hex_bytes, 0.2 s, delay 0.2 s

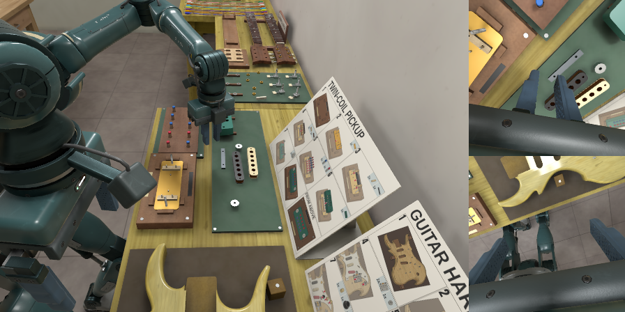R -148 307 177, 0 100 0, -7 0 -100, 110. L -36 520 629, -1 100 0, 84 1 54, 22. Base. Camera 1471, 3 68 73, 100 -5 0

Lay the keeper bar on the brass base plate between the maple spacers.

8008008008008008000008158589308017FA9DECD3800800800
